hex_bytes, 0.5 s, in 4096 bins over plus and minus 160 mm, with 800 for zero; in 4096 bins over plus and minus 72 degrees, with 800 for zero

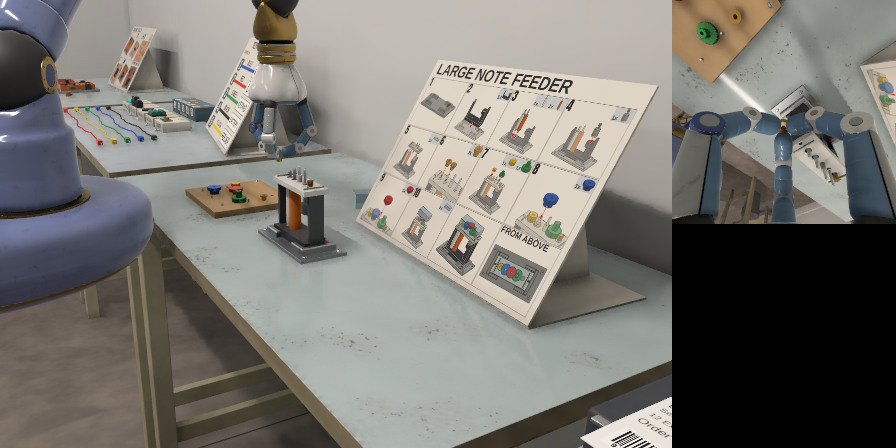R -90 224 1014, 0 100 1, 75 0 -66, 8, tips 0 -12 132, 10 5 132, -11 6 132. Base. Camera 340, 0 32 95, 100 -1 0

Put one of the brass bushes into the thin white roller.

6B1A7E7A78087FD8F3FFF800800800800800800800800800800800800
